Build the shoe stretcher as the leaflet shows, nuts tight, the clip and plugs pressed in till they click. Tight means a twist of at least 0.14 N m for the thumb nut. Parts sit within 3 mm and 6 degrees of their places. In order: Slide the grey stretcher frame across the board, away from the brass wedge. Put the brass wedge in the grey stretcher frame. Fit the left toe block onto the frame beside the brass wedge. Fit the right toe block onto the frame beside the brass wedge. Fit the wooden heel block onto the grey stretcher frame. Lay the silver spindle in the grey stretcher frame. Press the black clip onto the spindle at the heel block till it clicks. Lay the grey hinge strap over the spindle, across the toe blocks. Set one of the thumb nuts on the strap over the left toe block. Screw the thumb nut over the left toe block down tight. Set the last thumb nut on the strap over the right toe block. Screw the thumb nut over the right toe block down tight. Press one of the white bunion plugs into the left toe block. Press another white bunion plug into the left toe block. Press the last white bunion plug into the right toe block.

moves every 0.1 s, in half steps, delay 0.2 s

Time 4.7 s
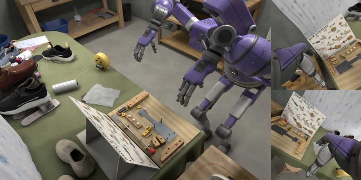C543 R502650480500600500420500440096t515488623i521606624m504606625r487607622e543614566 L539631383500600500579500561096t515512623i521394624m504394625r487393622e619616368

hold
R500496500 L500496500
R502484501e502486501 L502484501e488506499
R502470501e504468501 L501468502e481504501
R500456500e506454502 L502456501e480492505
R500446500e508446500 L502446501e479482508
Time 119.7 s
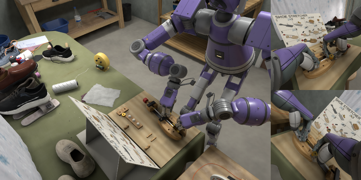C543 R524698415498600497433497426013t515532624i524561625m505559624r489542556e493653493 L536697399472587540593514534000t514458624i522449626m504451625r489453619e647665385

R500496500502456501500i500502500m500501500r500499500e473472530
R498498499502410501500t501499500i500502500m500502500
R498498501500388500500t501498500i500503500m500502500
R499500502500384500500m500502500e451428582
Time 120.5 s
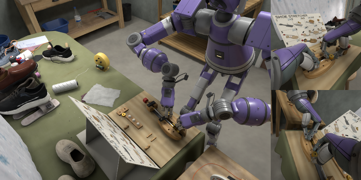C543 R525697415499600497487497401021t515528624i524565625m505563625r489542556e487642503 L536697399472587541593514534000t514458624i522449626m504451625r489453619e647665385

R497498497501424498500
R497500497501428498500m501501500r500500503
R497500497500428500500r500500504
R499500498500422500500
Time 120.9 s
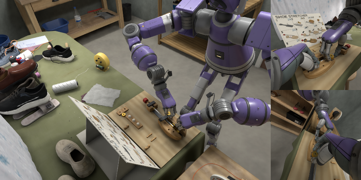C543 R524697416501600497547497412024t515527624i524566625m505566625r490541561e483630503 L536697399472587541593514534000t514458624i522449626m504451625r489453619e647665385

R501500498500408500500
R501500498501394498500
R501500498500388500500
R503500497500388500500e537504394
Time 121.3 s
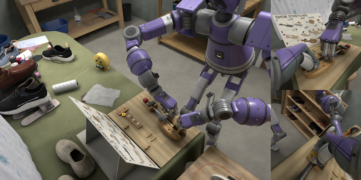C543 R524697415502600498587497452024t515527624i524566625m506567625r490541565e484631494 L536697399472587540593514534000t514458624i522449626m504451625r489453619e647665385

R501502496502386501500r501500501
R501502498501384502500t500503500i500497500m500497500
R500502500501386502500t500505500i500496500m500496500e552488407
R499500498501396502500t500505500i500496500m500496500
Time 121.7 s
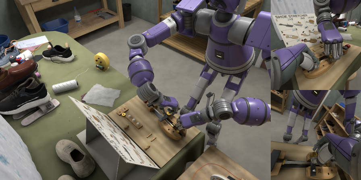C543 R524697415504600500596496528024t515527624i524566625m506567625r490541566e491633474 L536697399472587540593514534000t514458624i522449626m504451625r489453619e647665385

R499502498501434502500t500499500i500496500m500496500 Lt501497499
R500504500i500496500m500496500
R498504501499496502500i499500500m500496500
R498504499499510502500t500507498i499499499m500499499
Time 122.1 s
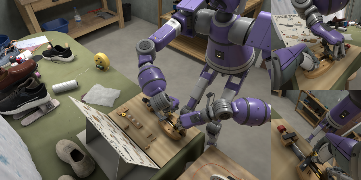C543 R525697415503600503557496582017t515530625i524562625m506562625r491541566e500632459 L536697399472587541593514534000t515458624i522449626m504451625r489453619e647665385

R498504499499554502500t501514496i499496498m500497498r499500497e476504533
R498502499500600500500t502520494i499492497m499493496
R498502501500622500500t502516495r500500497e445512596
R499502502500626500500t503517495i499492498r500500497
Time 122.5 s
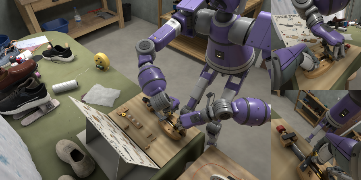C543 R525697415502600502567497574015t514531624i523561625m506560625r490541566e499632461 L536697399472587541593514534000t515458624i522449626m504451625r489453619e647665385

R500500500500626500500m500493497e451498617
R500500500499624498500r500500497
R500500500499614498500t504516495i498492497r500501497e470482597
R499502502499604498500
